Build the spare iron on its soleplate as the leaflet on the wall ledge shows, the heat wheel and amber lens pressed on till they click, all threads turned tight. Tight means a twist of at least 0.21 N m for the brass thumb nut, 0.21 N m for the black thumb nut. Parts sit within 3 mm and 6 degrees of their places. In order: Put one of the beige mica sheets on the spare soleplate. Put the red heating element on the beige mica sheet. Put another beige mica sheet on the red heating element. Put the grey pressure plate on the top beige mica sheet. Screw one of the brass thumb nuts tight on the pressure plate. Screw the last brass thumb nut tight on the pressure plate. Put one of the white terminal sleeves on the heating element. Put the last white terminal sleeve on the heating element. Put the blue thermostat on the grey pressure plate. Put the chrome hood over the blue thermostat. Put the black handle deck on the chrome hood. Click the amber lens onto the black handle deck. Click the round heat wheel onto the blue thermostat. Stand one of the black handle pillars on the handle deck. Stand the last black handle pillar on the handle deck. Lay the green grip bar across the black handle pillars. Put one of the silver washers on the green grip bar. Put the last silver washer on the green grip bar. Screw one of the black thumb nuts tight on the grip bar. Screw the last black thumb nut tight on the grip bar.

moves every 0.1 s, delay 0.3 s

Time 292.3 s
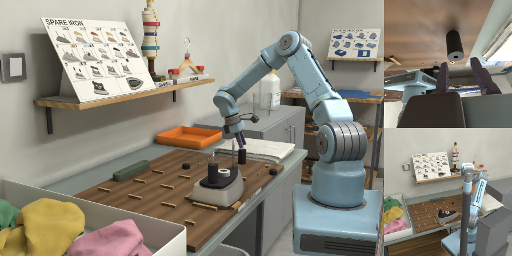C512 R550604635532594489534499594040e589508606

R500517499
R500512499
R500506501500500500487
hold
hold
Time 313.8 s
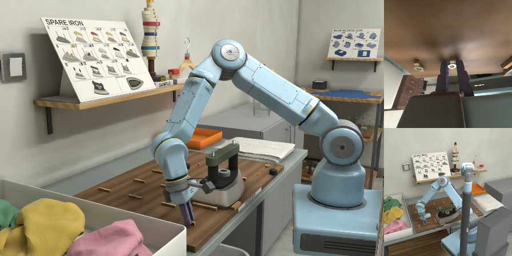C512 R496621501525596491534500594014e524515548

hold
R500486500
R501472503e514483507
R509463519500502500500e526474518
R516460536500505500500e537467526
R518457540500506500500
R516458535500505500500
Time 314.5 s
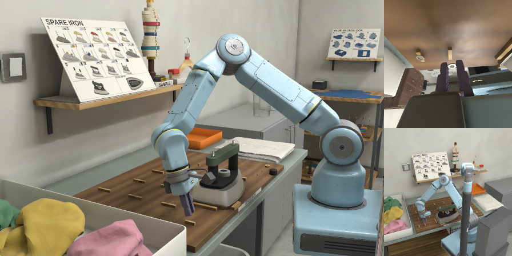C512 R497613502524597491534500594014e527511549

R514458532500505499500
R514459532500505499500
R514462534500506500500
R514468535500505500500
R513484532499503500500e526489509
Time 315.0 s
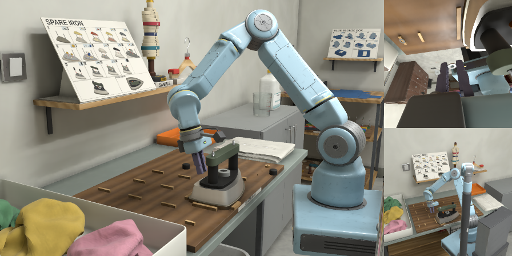C512 R506589522523597489544500590014e549494559

R511499527e515497512
R506504516
hold
R500500500
hold
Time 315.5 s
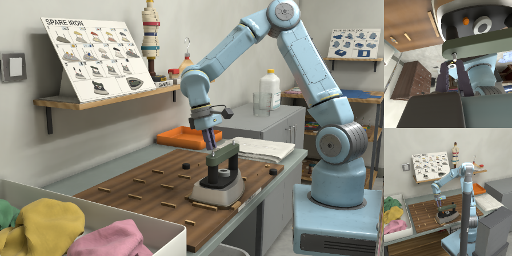C512 R513580539522596486549501587014e566485563

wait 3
R500501500
R501503501
R502505501
R501506501
R500506500
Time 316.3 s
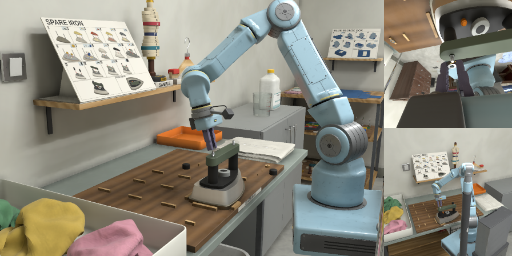C512 R513580539522597487549500587014e567485564

R500506500
R500506500
R500506500
R500505500
hold
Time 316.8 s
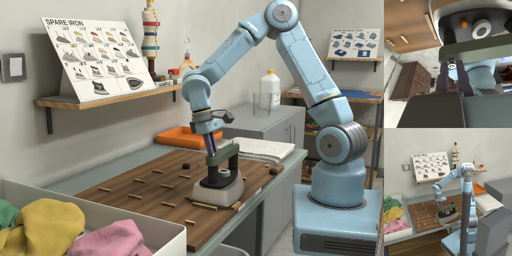C512 R514583540523597487549500587014e565486565

R500500500
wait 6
R500500500500500500510
R500500500500500500509
hold
hold
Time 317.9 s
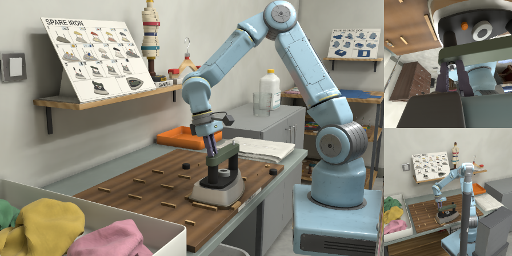C512 R514585540522597487549500587014e565486565

hold
hold
R499487499
R497477494
R488487473
R478506452
